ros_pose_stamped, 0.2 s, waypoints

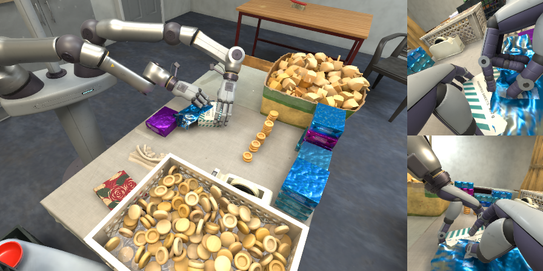R 549 454 66, 26 57 -78, 94 5 35, 0, tips 17 35 137, 24 67 138, 5 36 99, -11 31 88. L 602 489 29, -8 -15 -99, -75 67 -4, 106, tips 17 19 131, 29 -124 132, 5 -121 134, -18 -118 133. Camera 1157 -66 657, -54 46 -70, 62 78 4
right_pose: {position: {x: 0.5486, y: 0.4537, z: 0.0662}, orientation: {x: -0.609, y: -0.720, z: -0.320, w: 0.092}}
right_gripper: {position: 0.0000}
right_thumb: {thumb_x: 0.0171, thumb_y: 0.0352, thumb_z: 0.1370}
right_index: {index_x: 0.0238, index_y: 0.0670, index_z: 0.1383}
right_middle: {middle_x: 0.0055, middle_y: 0.0361, middle_z: 0.0988}
right_ring: {ring_x: -0.0109, ring_y: 0.0307, ring_z: 0.0882}
left_pose: {position: {x: 0.6020, y: 0.4892, z: 0.0289}, orientation: {x: 0.406, y: -0.910, z: 0.054, w: 0.066}}
left_gripper: {position: 0.1056}
left_thumb: {thumb_x: 0.0167, thumb_y: 0.0185, thumb_z: 0.1315}
left_index: {index_x: 0.0294, index_y: -0.1240, index_z: 0.1321}
left_middle: {middle_x: 0.0055, middle_y: -0.1214, middle_z: 0.1342}
left_ring: {ring_x: -0.0178, ring_y: -0.1182, ring_z: 0.1332}

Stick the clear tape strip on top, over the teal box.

right_pose: {position: {x: 0.5484, y: 0.4541, z: 0.0630}, orientation: {x: -0.610, y: -0.719, z: -0.319, w: 0.095}}
right_gripper: {position: 0.0006}
right_thumb: {thumb_x: 0.0168, thumb_y: 0.0352, thumb_z: 0.1370}
right_middle: {middle_x: 0.0055, middle_y: 0.0360, middle_z: 0.0988}
right_ring: {ring_x: -0.0110, ring_y: 0.0309, ring_z: 0.0884}
left_pose: {position: {x: 0.6019, y: 0.4893, z: 0.0285}, orientation: {x: 0.406, y: -0.910, z: 0.053, w: 0.067}}
left_thumb: {thumb_x: 0.0157, thumb_y: 0.0126, thumb_z: 0.1331}
left_index: {index_x: 0.0344, index_y: -0.1132, index_z: 0.1358}
left_middle: {middle_x: 0.0005, middle_y: -0.1165, middle_z: 0.1349}
left_ring: {ring_x: -0.0181, ring_y: -0.1181, ring_z: 0.1332}
